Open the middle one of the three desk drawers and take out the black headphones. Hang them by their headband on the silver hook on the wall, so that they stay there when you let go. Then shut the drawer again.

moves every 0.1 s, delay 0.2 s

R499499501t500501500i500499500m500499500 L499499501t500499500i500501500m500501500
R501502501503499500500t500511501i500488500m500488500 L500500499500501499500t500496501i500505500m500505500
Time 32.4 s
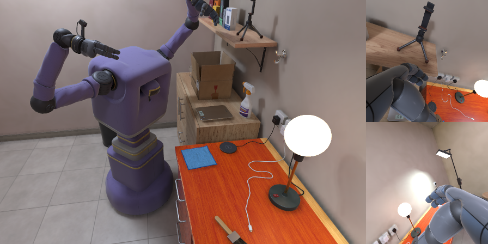C533 R435561461587541527536483408083t517489604i526592607m507592607e353613460 L534547569508555417417458464083t517511604i526408607m507408607e514565651

R504506500508498499500 L501502495500502496500
R508511497515497499500t500515501i500489500m500489500 L503505489501503493500t500493501i500505500m500505500
R512517495521497499500t500511500i500489500m500489500 L504508484502504491500i500505500m500505500
R514522495526496499500t500506501i500497500m500498500 L504508479503506489500t500493501i500503500m500502500
R516526494530496499500t501515499i500489499m500494499 L505509476503507487500t500486502i500509501m500505501
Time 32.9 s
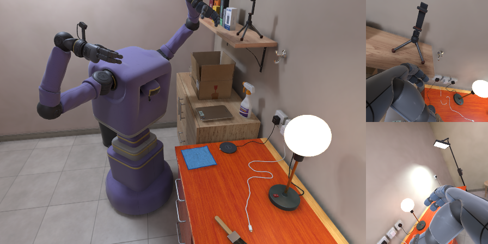C533 R439566459586533538539503408058t517504606i526578607m507578607e363621454 L536550564509556418412467468074t517504606i526414607m507414607e516566650

R517528493533497499500t500505500i500497500m500499500 L506510474502507486500t500495500i500503500m500502500
R517529493535497500500t501514499i500490499m500495500 L505509473502508485500t500503499i500501500
R517530493535498501500t499495500i500499500m500499500 L505508473503508485500
R517531494534499502500 L505507472503507486500m500498500
R516532494534499503500i500502500m500502500e516531507 L506507471502507486500t500503500i500499500m500499500e503501485
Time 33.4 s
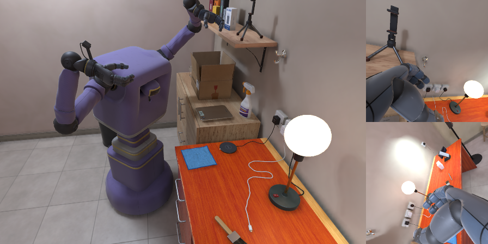C533 R449581455584501555545556430038t517517606i526570606m507570606e376639453 L539555549512558420402493480067t517500606i526418607m507418607e519568644

R516533493535500504500t500496500 L506507470502507486500
R516533494535501504500 L506505471502507486500
R515533494535501505500 L506504470503507486500
R514535494535501506500 L506503469503507486500
R514536494535502507500 L506503468502507486500
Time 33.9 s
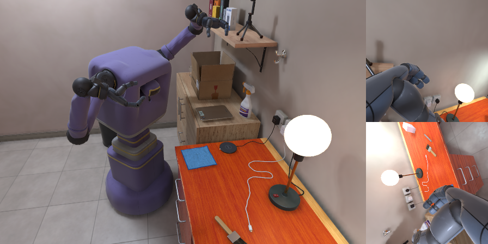C533 R458599450585472545540590481048t517509606i526572606m507572606e382655458 L543559531517558421402520494070t517503606i526417607m507417607e521569634

R514537495535503507500 L506502468502507486500
R514537496535503508500e506523515 L506502468502508485500e500504476
R513538496535503509500 L506501467502508485500e499504475
R512539497535503509500 L506500466503507486500e498506472
R511540497535504509500 L506499465503507486500e497507470
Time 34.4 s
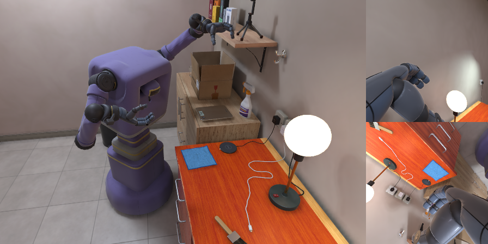C533 R466620446591462517528586543048t517509606i526572606m507572606e384669466 L547561512521557421412546510070t517503606i526417607m507417607e521571622

R511540497535504510500 L506498465502507486500e496508469
R510542499535504511500 L506497464502507486500e493508467
R509542499534504511500 L507497464502507486500
R508542500534504511500 L506497468502506487500
R508544501535505511500 L505497472501506489500
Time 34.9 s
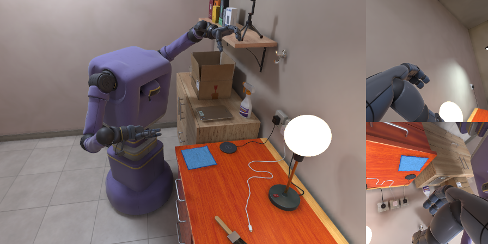C533 R472644443597478489520545587048t517509606i526572606m507572606e384678475 L550560491526555421429567524070t517503606i526417607m507417607e518575604

R507544501535505511500 L503496480501504492500
R507543502535505512500 L502497489500502495500
R505543503534505512500e504510514 L501498496500501497500
R504544505534505512500 L500499500
R504545505534506512500
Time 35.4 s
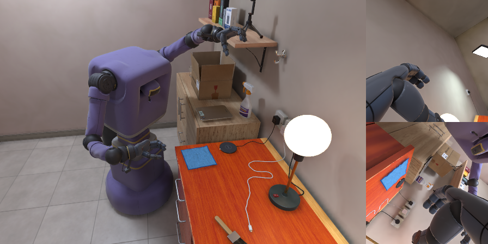C533 R477671443596513477525485596048t517509606i526572606m507572606e383684484 L552560480528554420441575530070t517503606i526417607m507417607e513579593

R503545506534506513500
R501544507534506512500
R500545507534507512500
R500544508533508512500e505507511
R499544509533508513500e506506511
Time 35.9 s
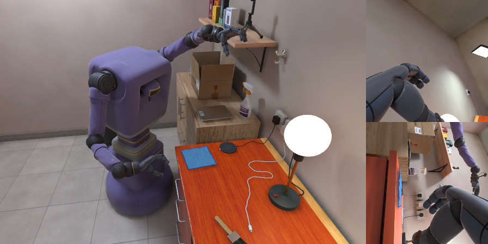C533 R478698445587547486544437564048t517509606i526572606m507572606e384688490 L552560480528554420441575530070t517503606i526417607m507417607e513579593

R498541509531507512500e506505508
R497535508526507510500
R498527507521506508500
R498520506516504506500
R499511504509503503500
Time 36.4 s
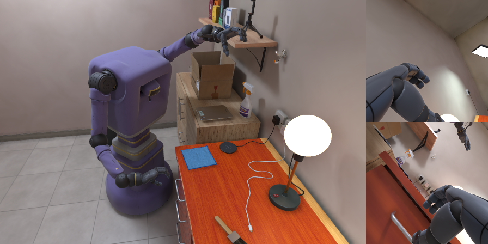C533 R477720450575565507564425518048t517509606i526572606m507572606e385691495 L553560480528554420441575530070t517503606i526417607m507417607e513579593

R499503503503501501500
hold
hold
hold
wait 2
R500496501 L499498504
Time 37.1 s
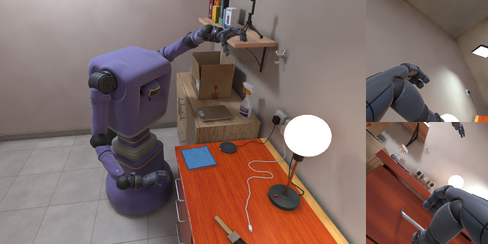C533 R476723451574567511566426510048t517509606i526572606m507572606e386691495 L552560480528554420441575530070t517503606i526417607m507417607e513579593

hold
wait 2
L499499502
R500502501e499501496 L499503502e504510497
R500508502e495505493 L500510501e510522495
R499515501500500501500e493511491 L502517501e514532494
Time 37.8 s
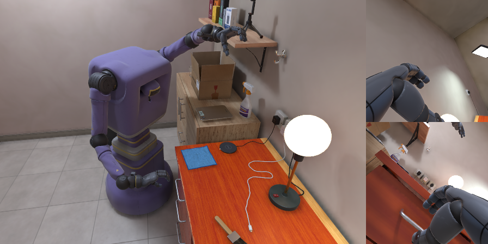C533 R476723451574567511566425510048t517509606i526572606m507572606e385691495 L552560481528554420441575530070t517503606i526417607m507417607e514580593

R499520501e494516491 L502521501500500501500e516538494
R500523501e496517491 L501524501e517540494
R500525501e498517491 L500526501e517541494
R499522501e498518493 L499523502e514537494
R499519501500500500500e498518494 L500519502e512533494
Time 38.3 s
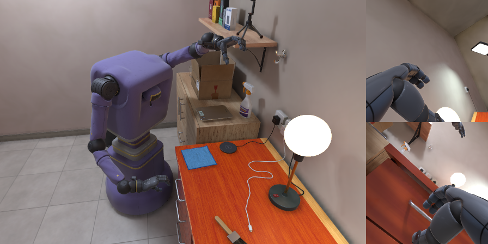C533 R476735451573567511567426510048t517509606i526572606m507572606e382699490 L553572480527554420440574530070t517503606i526417607m507417607e523600590

R500518501e498517494 L499518502e510531493
R500519502e499518494 L499520502e510532493
R499517501500500500500e498518494 L500518502e510530493
R499517501e498518494 L500517502e509530492
R500519501e499517494 L499519501e509533491
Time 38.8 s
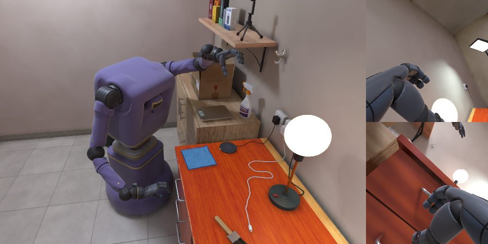C533 R476747451573568511567426510048t517509606i526572606m507572606e380709487 L554584480527554420440574530070t517503606i526417607m507417607e530617588

R500518501e499517493 L498520501e509533491
R500518501e499517493 L499519502e509533491
R500517501e499516493 L498516503e508532490
R499517501e499516493 L498516502e507532489
R499516501e498515492 L498516502e506533487
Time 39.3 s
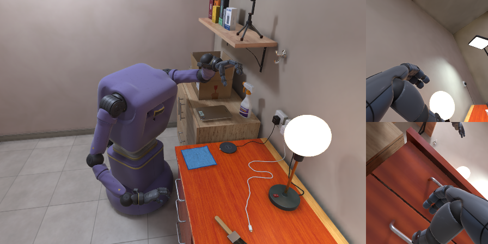C533 R476758451573568512567426510048t517509606i526572606m507572606e378718484 L554595480527554420440574530070t517503606i526417607m507417607e535635583

R500514501e497514491 L497514503500500499500e505532486
R500508501500500499500e496510490 L497508503e503526486
Re497503491 L496501503e499518488
L497497504e497509493
hold
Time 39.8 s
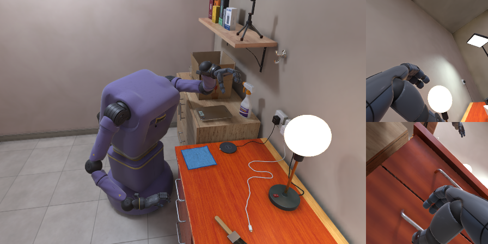C533 R476766451573567512566426510048t517509606i526572606m507572606e375724479 L553603480527554420441575530070t517503606i526417607m507417607e536649576

R500500501
hold
Rt500503500i500498500m500498500
R505500502t500505500i500495500m500495500
R512503502t500505500
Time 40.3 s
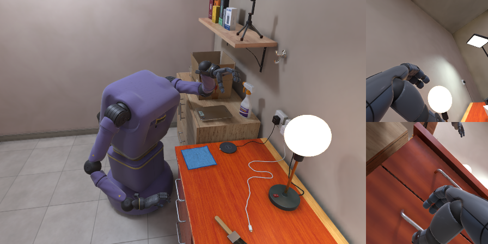C533 R476765451573567512566426510048t517509606i526572606m507572606e375723479 L552602481527554420441575530070t517503606i526417607m507417607e536650576

R519507502t500504500i500495500m500495500
R523510503t500504500i500495500m500495500
R523510503t500504500i500495500m500495500
R520509503499500500500t500504500i500495500m500495500
R517509503t500504500i500495500m500495500
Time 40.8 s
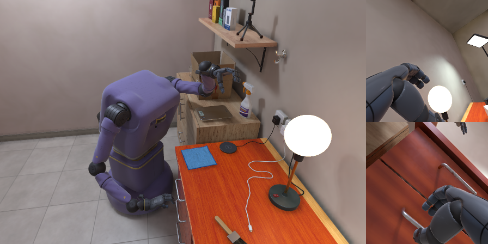C533 R486769452573567512566426510035t517515606i526565606m507565606e385728479 L552602481528554420441575530070t517503606i526417607m507417607e536650576

R514510503t500504500i500495500m500495500
R512509502t500504500i500495500m500495500
R510508502t500504500i500495500m500495500
R506504502t500505500i500495500m500495500
Rt500505500i500495500m500495500
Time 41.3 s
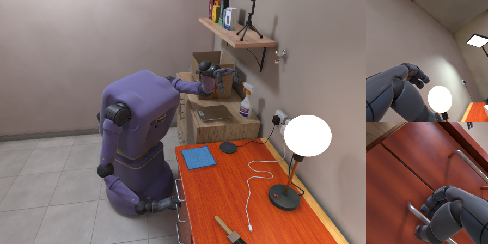C533 R494775453574567511566426511022t517520606i526557606m507557606e394731480 L552602481528554420441575530070t517503606i526417607m507417607e536650576

Rt500505500i500495500m500495500
R499499501t500505500i500495500m500495500
Rt500505500i500495500m500495500
Rt500505500i500495500m500495500
Rt499505500i500495500m500495500
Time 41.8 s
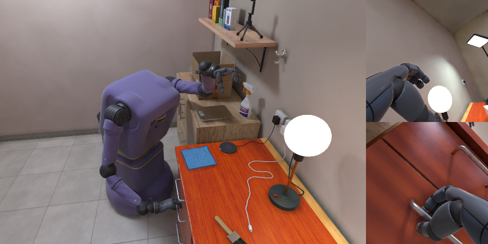C533 R495776453573567511566426511007t517527606i526550606m507550606e395731480 L552602481528554420441575530070t517503606i526417607m507417607e536650576

R499498501t499506500
R496498500t500506500
R492498499t501506498i500496498m500498499
R489498499t502515493i500490494m500494497
R487498498t503523488i500481489m500488494
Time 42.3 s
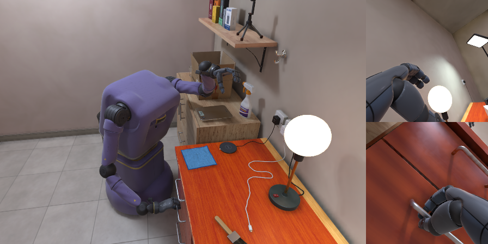C533 R494776453573567511566426510000t517534606i526545607m507546607e394731480 L552602481527554420441575530070t517503606i526417607m507417607e536650576

R484498498t503524487i500477486m500485492
R484497498
R480497497i500479487m500487493
R474497496i500480487
R465497495
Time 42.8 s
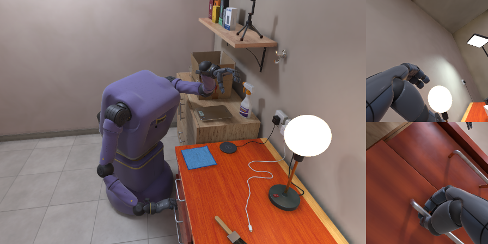C533 R489777452573567511566426511000t517537604i526545607m507545607e389730480 L552602481527554420441575530070t517503606i526417607m507417607e536650576

R457497493
R453497493
R452497493
R451497493
R452497493
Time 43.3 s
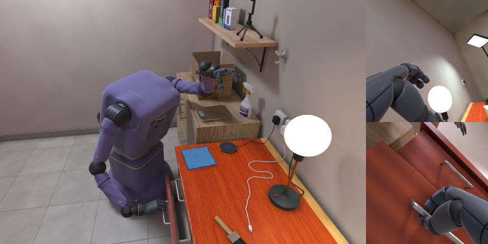C533 R470777449573567511566426511000t517537604i526544607m507545607e376725481 L552602481527554420441575530070t517503606i526417607m507417607e536650576

R451497493
R452497493
R452497493
R451497493
R451497493t503522489
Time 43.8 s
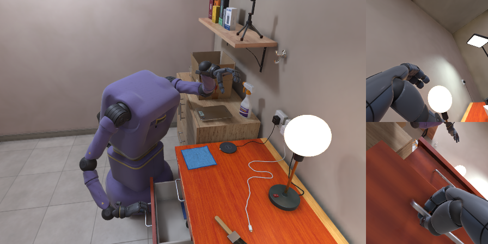C533 R446777445574567511566426511000t517537604i526544607m507545607e366719482 L552602481527554420441575530070t517503606i526417607m507417607e536650576

R451497493
R454497493
R457497494
R465497495
R473497497
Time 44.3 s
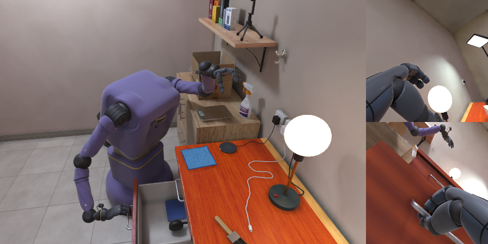C533 R422777442574567511566426511000t517537604i526544606m507544606e361715482 L552602481527554420441575530070t517503606i526417607m507417607e536650576

R478497498
R480497498
R481497498
R482497498
R486497499
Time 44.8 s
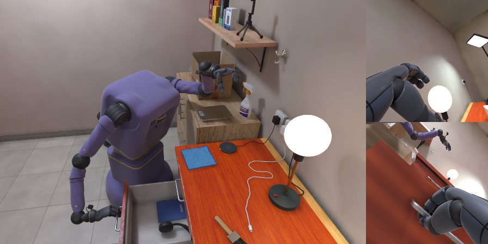C533 R411777440574567511566426511000t517537604i526544606m507544606e361714480 L552602481527554420441575530070t517503606i526417607m507417607e536650576

hold
hold
R496496500t502520490i500482488
R495495500t501509496i500491495m500495497
R494495500t500499500i500501500m500501500
R493493500t500498500i500503500m500503500
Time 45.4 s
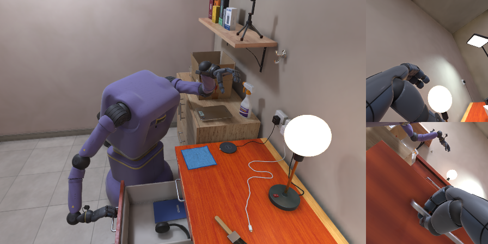C533 R408777439574567511566426511000t517536605i526544606m507544606e361714480 L552602481527554420441575530070t517503606i526417607m507417607e536650576

R490489499t500496500i500504500m500504500
R488485498501500500500t500487500i500512499m500511499
R488483498502500501500t500473499i500522497m500522498e490492502
R490482498503501501500t501461498i500530497m500530497
R495479497505501502500t500473500i500526499m500526499 L500499501
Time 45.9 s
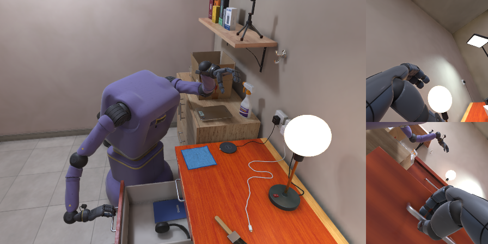C533 R403772439573567512567426510021t517522605i526559607m507559607e357710480 L552602481528554420441575530070t517503606i526417607m507417607e536650576

R499474496507501503500t500487500i500514500m500514500
R505467495510502504500
R511462494512502504500t500501500
R521462494513502505500
R530467494515503506500
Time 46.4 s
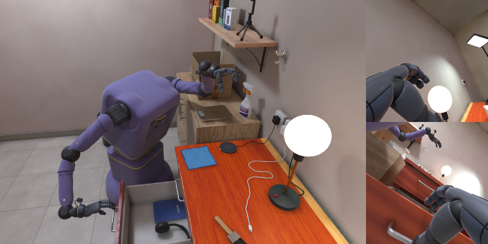C533 R404757436569569521571430496071t517497606i526584606m507584606e348698480 L552602481528554420441575530070t517503606i526417607m507417607e536650576

R538475496517504507500
R543483497518505508500
R545491498519505508500
R545496500520506509500 L500498502
R545498500521508510500
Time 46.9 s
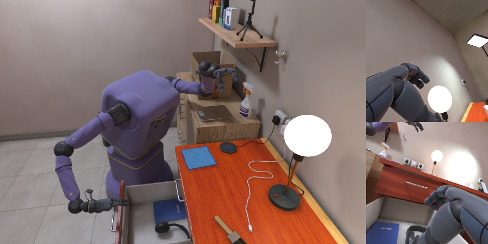C533 R425746434562568539579446470071t517497605i526584606m507584606e349687471 L552602481528554420441575530070t517503606i526417607m507417607e536650576

R545500500520509510500
R544503501518511510500
R544506501517513511500
R540511502513514511500
R536515502509515511500e519512490
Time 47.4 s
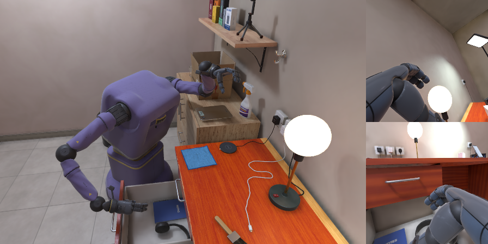C533 R450748434558561553577479440071t517497605i526584606m507584606e360683458 L552602481528554420441575530070t517503606i526417607m507417607e536650576

R531521503506517512500
R526525503503519513500
R520528503500520514500
R515530503496521514500
R511530504494521515500
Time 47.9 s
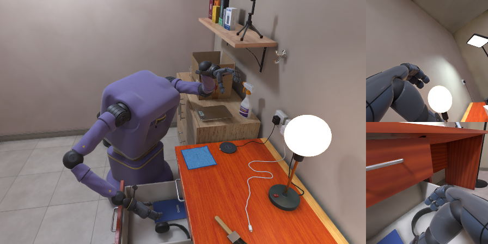C533 R467761434559570541555502417071t517497605i526584606m507584606e369689454 L552602481528554420441575530070t517503606i526417607m507417607e536650576

R508528505492521515500
R505520504492520515500
R502513503493518513500e518524506
R500506501495511509500e513515503
hold
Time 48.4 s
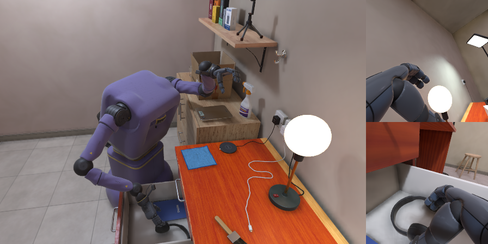C533 R471775435548587511520501402071t517497605i526584606m507584606e378703457 L552602481528554420441575530070t517503606i526417607m507417607e536650576

R499499500499501501500
hold
hold
R500506500t500504500i500496500m500496500
R500515499500499500500t500506500i500495500m500495500
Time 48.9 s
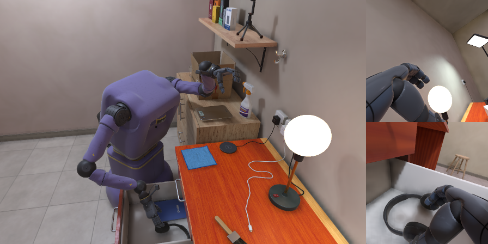C533 R471776435545589507516500401071t517497605i526584606m507584606e379705457 L552602481528554420441575530070t517503606i526417607m507417607e536650576

R501523499500497500500i500495500m500495500
R502526498t500505500i500495500m500495500
R504524499500498500500t500505500i500495500m500495500
R506521500t500505500i500495500m500495500
R507518501t500505500i500495500m500495500
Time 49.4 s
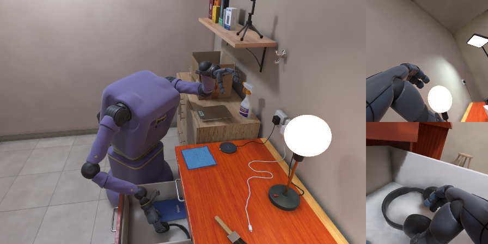C533 R473788434545589509519500402057t517504606i526576606m507576606e383712461 L552602481527554420441575530070t517503606i526417607m507417607e536650576

R508516503t500505500i500495500m500495500e515513507
R508513503t500504500i500495500m500495500e515510506
R506510502t500504500i500495500m500495500e512509506
R503505501t500504500i500495500m500495500e508506504
Rt500504500i500495500m500495500e504503501
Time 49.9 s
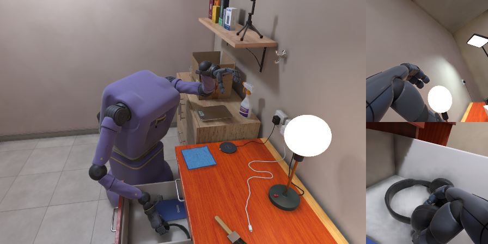C533 R477798435545589509520500402043t517511606i526569607m507569607e389719465 L552602481527554420441575530070t517503606i526417607m507417607e536650576

Rt500504500i500495500m500495500
Rt500504500i500495500m500495500
Rt500504500i500495500m500495500
Rt500504500i500495500m500495500
Rt500499500i500497500m500499500
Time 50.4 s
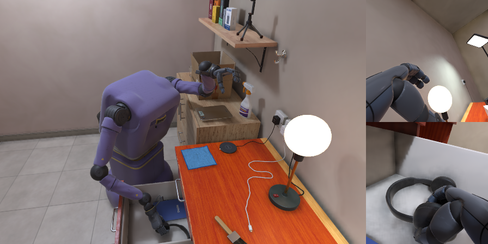C533 R477798435545589509520500402031t517516606i526562607m507562607e390719465 L552602481528554420441575530070t517503606i526417607m507417607e536650576

Rt500510498i500494498m500497499
R500499501t501522495i500487495m500493498
Rt503531490i500481492m500490496
Rt503529491
Rt503530490i500480491m500488496
Rt503529490i500480492
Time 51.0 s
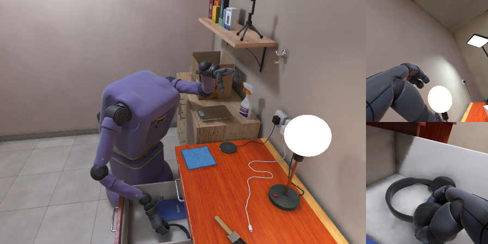C533 R477798435545589509520500402026t517518605i526560606m507560606e390719465 L552602481527554420441575530070t517503606i526417607m507417607e536650576

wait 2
R494491501
R489483501
R487477501499500499500
R486474501499501499500
R484474502498502498500
R484473501497503498500e483483494
